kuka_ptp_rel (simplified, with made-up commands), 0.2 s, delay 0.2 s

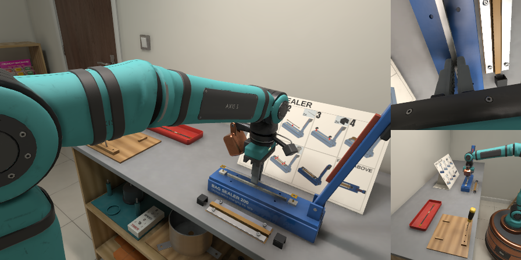R joints 26 -2 107 0 75 -99, 569 -247 96, 0 0 -100, -96 28 0, 7. Base. Camera -42 -281 518, 85 32 -42, 36 -93 2

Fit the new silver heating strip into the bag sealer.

PTP_REL {A1 0.01, A2 0.08, A3 0.32, A4 0.00, A5 -0.40, A6 -0.01}
GRIP(0.0)
